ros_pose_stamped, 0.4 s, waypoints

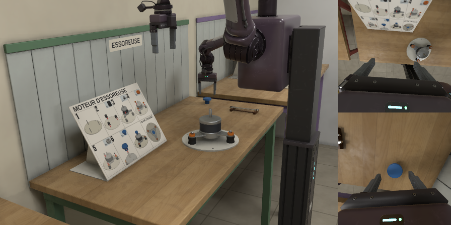R 546 -502 70, 0 0 -100, 96 29 0, 78. L 343 294 453, 0 0 -100, 0 -100 0, 110. Base. Camera -352 1392 619, 50 -81 -31, -85 -52 -3
right_pose: {position: {x: 0.5461, y: -0.5018, z: 0.0704}, orientation: {x: -0.597, y: -0.802, z: -0.001, w: 0.000}}
right_gripper: {position: 0.0779}
left_pose: {position: {x: 0.3425, y: 0.2937, z: 0.4525}, orientation: {x: -1.000, y: 0.000, z: 0.001, w: 0.001}}
left_gripper: {position: 0.1100}
base: {forward: 0.0000, left: 0.0000, turn_left: 0.000}

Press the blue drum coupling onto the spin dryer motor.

right_pose: {position: {x: 0.5460, y: -0.5009, z: 0.0308}, orientation: {x: -0.597, y: -0.802, z: -0.001, w: 0.001}}
left_pose: {position: {x: 0.3424, y: 0.2938, z: 0.4525}, orientation: {x: -1.000, y: 0.000, z: 0.001, w: 0.000}}
